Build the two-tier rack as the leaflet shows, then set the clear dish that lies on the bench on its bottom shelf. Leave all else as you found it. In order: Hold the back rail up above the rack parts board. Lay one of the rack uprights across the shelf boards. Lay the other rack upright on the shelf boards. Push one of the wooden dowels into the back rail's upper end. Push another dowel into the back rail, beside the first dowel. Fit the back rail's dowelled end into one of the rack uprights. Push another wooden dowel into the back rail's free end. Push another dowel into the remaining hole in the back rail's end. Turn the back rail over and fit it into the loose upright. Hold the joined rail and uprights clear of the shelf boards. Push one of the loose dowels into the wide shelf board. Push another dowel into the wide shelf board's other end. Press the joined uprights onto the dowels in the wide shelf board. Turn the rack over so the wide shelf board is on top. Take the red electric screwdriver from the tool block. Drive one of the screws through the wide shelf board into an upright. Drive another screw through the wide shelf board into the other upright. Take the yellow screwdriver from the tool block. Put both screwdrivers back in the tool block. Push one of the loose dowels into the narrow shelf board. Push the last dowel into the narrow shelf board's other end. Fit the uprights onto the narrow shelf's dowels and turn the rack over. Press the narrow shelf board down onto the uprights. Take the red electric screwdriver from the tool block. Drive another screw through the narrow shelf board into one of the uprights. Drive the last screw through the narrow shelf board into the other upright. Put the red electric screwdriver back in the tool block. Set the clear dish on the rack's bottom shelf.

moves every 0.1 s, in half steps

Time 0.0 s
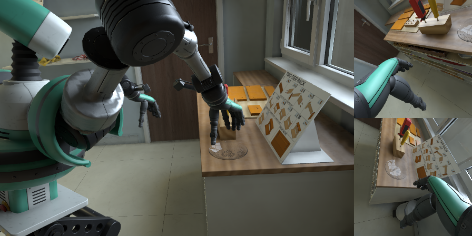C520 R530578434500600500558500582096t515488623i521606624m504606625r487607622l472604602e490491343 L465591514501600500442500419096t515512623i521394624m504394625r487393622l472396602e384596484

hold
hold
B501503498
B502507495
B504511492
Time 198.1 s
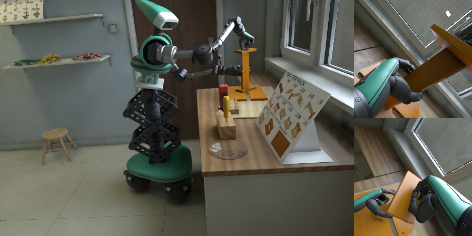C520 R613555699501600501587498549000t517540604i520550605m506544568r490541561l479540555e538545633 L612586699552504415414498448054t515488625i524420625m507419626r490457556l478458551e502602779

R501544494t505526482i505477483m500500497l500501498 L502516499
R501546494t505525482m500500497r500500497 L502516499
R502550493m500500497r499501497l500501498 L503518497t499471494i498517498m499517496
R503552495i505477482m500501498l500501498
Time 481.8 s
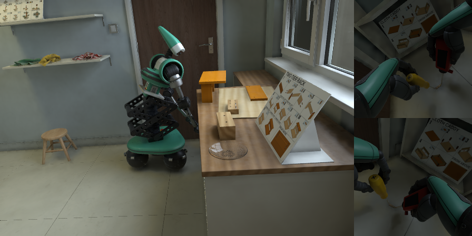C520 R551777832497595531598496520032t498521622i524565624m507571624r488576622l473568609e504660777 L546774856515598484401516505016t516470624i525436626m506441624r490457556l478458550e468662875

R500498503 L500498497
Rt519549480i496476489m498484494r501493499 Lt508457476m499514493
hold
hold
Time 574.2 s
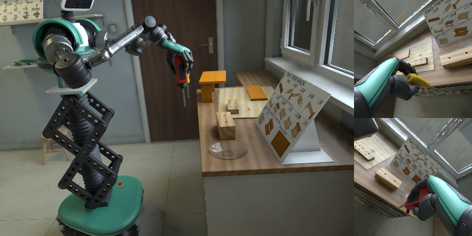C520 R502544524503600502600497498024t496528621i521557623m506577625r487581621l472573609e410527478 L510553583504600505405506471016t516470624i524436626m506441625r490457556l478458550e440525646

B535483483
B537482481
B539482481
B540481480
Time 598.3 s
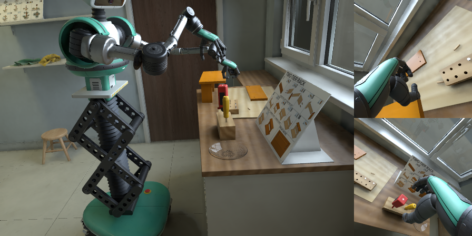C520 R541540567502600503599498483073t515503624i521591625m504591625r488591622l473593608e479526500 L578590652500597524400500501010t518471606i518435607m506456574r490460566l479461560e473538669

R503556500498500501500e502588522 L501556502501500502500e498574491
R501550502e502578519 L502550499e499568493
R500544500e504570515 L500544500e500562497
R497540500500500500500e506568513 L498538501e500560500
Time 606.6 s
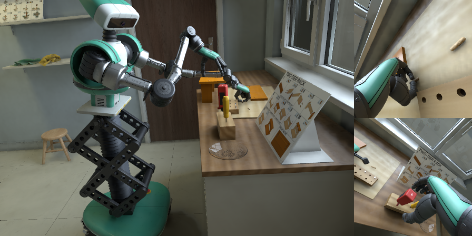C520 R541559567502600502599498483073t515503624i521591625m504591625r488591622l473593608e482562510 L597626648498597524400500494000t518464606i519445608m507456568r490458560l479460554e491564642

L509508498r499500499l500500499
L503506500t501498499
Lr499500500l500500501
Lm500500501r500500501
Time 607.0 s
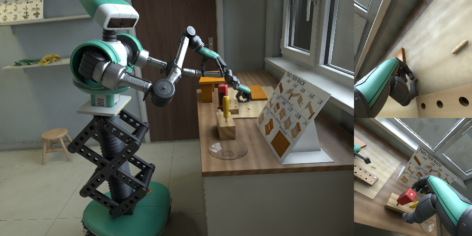C520 R540559567502600502599498483073t515503624i521591625m504591625r488591622l473593608e482562510 L599627648499597524400501494000t518464606i519446608m507456567r490459559l478460554e492562640

Li500502499
hold
Rt500498500i499502500m500494499r500499500
Rt500493500i498507500m500474490r500483497l501492502
Rt500488500i496511499m501460473r501457479l504467499
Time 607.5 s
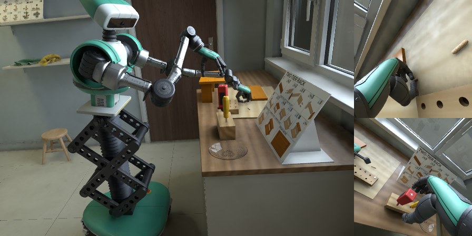C520 R541559567502600502599498483072t515501624i520594626m504580622r488586621l473590609e482562510 L599627648499597524400501494000t518465606i519446608m507456567r490459560l478460555e492562640

Rt500488499i495511498m502464458r502455459l507448479
Rt500492499m503481466r502472452l505459455
Ri498503499m501494479r501491472l502484456
Rm500498493l500499477
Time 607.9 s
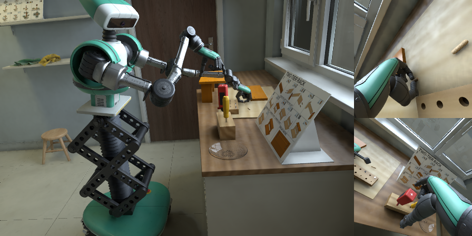C520 R540559567502600502599498483072t515488623i515605624m506544579r490540571l479537568e482562510 L599627648499597524400501494000t518465606i519446608m507456567r490459560l478460555e492562640

Rm500500496r500500498l500502493
Rm500500498r500500498l500501497
Rr500500498
Rr500500498l500500499 Lt501496499i501503499
R499498486501500502500t500510501i500488502r500501497e500496484 Lt500498499i500501499
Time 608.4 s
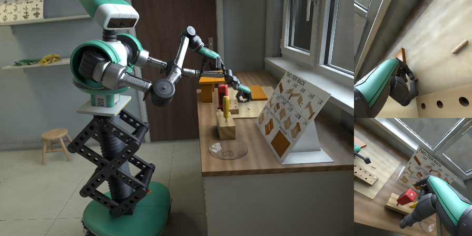C520 R540559567502600502599498484071t515488623i515605624m506543575r490540568l478539560e482562510 L599627648499597524400501494000t518464606i519446608m507456567r490459560l478460555e492562640

R497496461502500506500t500515501i500483498e502486455 Lt500501500i499500500
R497494436502500509500t500514499i500484495r500500499e502474429 Li500499500
R494492420502500512500t500511493i500488487e497466413 Lt500502500i500498500
R493490411503500513500t500512486i501489486e490458405 Lt500503500i499497500
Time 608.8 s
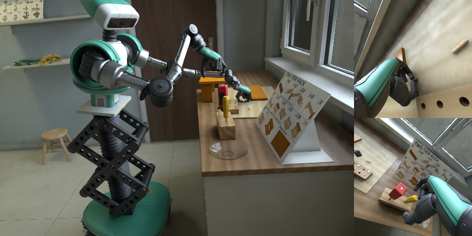C520 R539558553496600503598505483040t515508620i515581615m506543575r490540566l478539560e481557497 L599627648499597524400501494001t517466606i519445607m507456568r490459560l478460555e492562640

R493488405503498516500t501510485i502490490e482452401 Lt500503500i499496500
R493490405503498516500t501510489i501490495e475448405 Lt500504500i499491501m500500502r500500502l500500502
R493488408501500514500t501511495i501491499e470446411 Lt500501500i499490501m500501504
R494490415503500513500t501510498i501493500e466448422 L500494500i499492501m500500505r500500502
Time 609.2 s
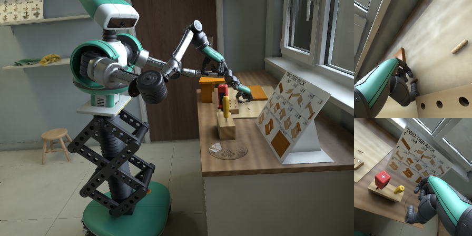C520 R537556533485599505598515484020t517522607i517569608m506543575r490540566l478539560e476547477 L599627648499597524400501494008t517469606i518436607m507457571r490459562l478460556e492562640

R496492421503500513500t501510499i501495500e465452434 L500482500i499495501r500500502l500500502
R495490430503500510500t501507500i501495500e467464449 L501464502i500499500m500500503r500500502
R494492435502500509500t500501501i500499500e473482463 L501450502i500503500r500500502
R495494453501500507500t500500499i501492497m500500498r500500498l501500499e482492478 L497432500l501500501
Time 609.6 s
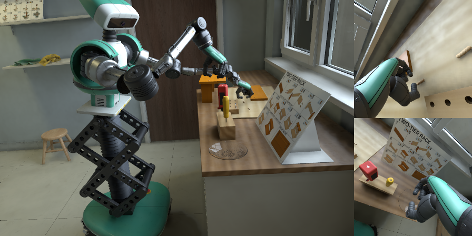C520 R536554518478597507596523484010t517529607i518564608m506543574r490540566l478539560e469539465 L599619648499597524400501494008t517469606i517435608m507457574r490459564l478460558e491562643

R498498478t500497500i500499500m500500499r500500499l501500500 L491418502i500503500r500501501
Rt500501499i500499500 L483404504r500501501l501501501
Rt501511496i501493497m500500499r500500499l500500499 L471392505
R500500500t500502500i499501500m500500501r500500501l500500501 L461384506
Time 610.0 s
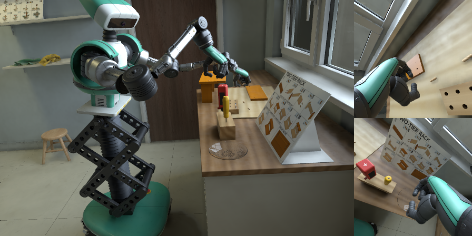C520 R535554517477597507596524485002t518534604i519558605m506543573r490540565l479539559e468539464 L594598649500597525400501494007t517469606i518437608m507457574r490460565l479461559e488563651

Rt500499501i499503501l500500501 L457378504r500500501e486480547
Rr500500501l500500501 L442386501497506503500
L422400496497514503500
L406414491495520504500
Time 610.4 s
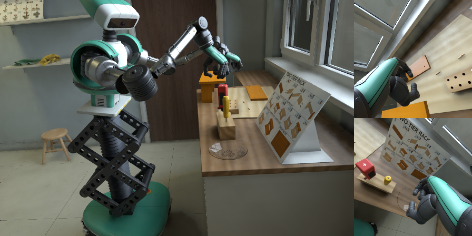C520 R536554517477597507596524485008t517531606i518563607m506543574r490540566l479539560e468539464 L580576648501597524400501501007t517469606i518437608m507457574r490460566l479461559e483561663

R498498501 L399418489495522504500
L398420487495522504500
L399422486497524505500
L403426488497522505500
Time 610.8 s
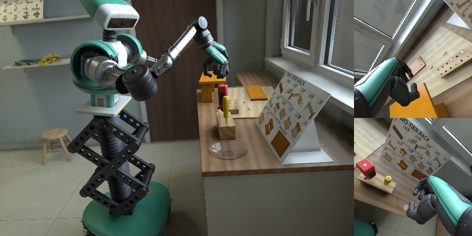C520 R535554517477597507596524485008t517530606i518563607m506543574r490540566l479539560e468539464 L559559646504598521402500517007t517469606i518437608m507457574r490460566l479461559e474559674

L409432489495520504500
L417438490495520504500e476482527
L426442491495518504500e475466533
L434446491497516505500e471452541
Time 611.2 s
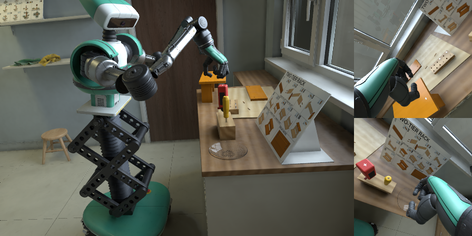C520 R535554517477597507596524485008t517530606i518563607m506543574r490540566l479539560e468539464 L542547644505598518405499530007t517469606i518437608m507457574r490460566l479461559e467555681

L440452492497514505500e467444542
L457466494497510503500e471456531
L479482496e484478515
hold
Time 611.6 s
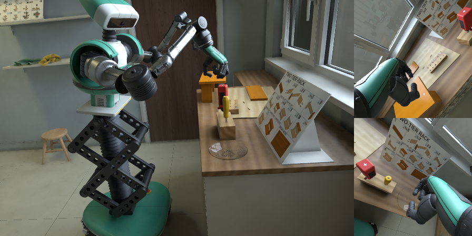C520 R535554517477597507596524485008t517530606i518563607m506543574r490540566l479539560e468539464 L534541643505598517407498536007t517469606i518437608m507457574r490460566l479461559e462546688

hold
hold
hold
L498498501
B502504503
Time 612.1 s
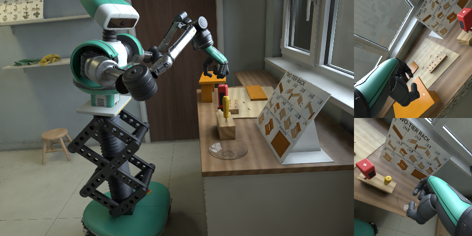C520 R535554517477597506596524485008t517530606i518563607m506543574r490540566l479539560e468539464 L534541643504598517407498536007t517469606i518437608m507457574r490460566l479461559e462546688

B506510508
B510517513
B513524519
B517531524
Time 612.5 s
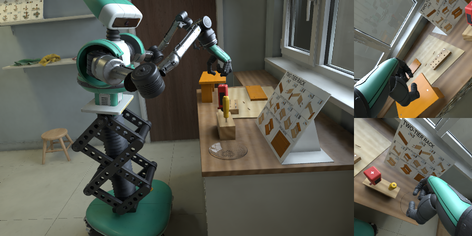C520 R542554528477597506596524488008t517530606i518563607m506543574r490540566l479539560e476539473 L536541653504598517405498532007t517469606i518437608m507457574r490460566l479461559e462546696

B520537529
B523543534
B526549538
B529553542
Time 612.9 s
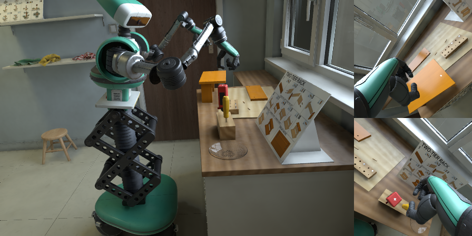C520 R556554558476597504597524498008t517530606i518563607m506543574r490540566l479539560e497539497 L538541682502598518403498523007t517469606i518437608m507457574r490460566l479461559e461546717

B530557545
B531561547
B533563549
B534564550
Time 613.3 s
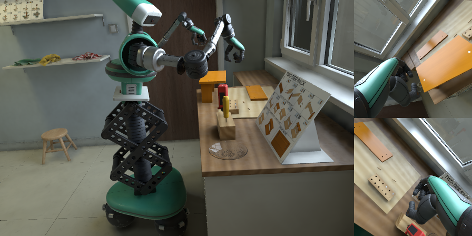C520 R572554603476597500596524511008t517530606i518563607m506543574r490540566l479539560e522539534 L537541724500598518400498509007t517469606i518437608m507457574r490460566l479461559e456546747

B533565550
B533565550
B533563550
B532560548
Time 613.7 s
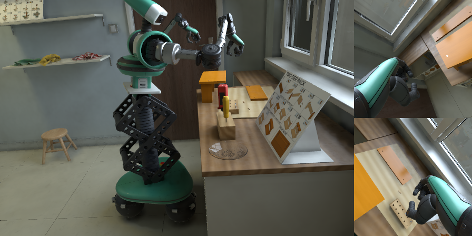C520 R582554653476597496594524525008t517530606i518563607m506543574r490540566l479539560e543539577 L530541767497598517400498494007t517469606i518437608m507457574r490460566l479461559e445546778

B530558545
B529554542
B527550539
B524544535
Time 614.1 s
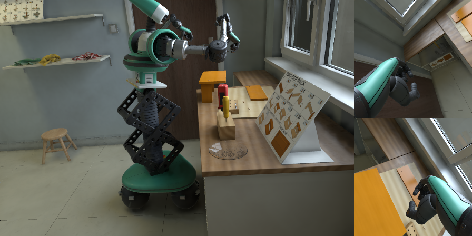C520 R585554697477597493590524537008t517530606i518563607m506543574r490540566l479539560e555539616 L518541803495599516402498482007t517469606i518437608m507457574r490460566l479461559e433546803

B521539530
B518532526
B514526520
B510519515
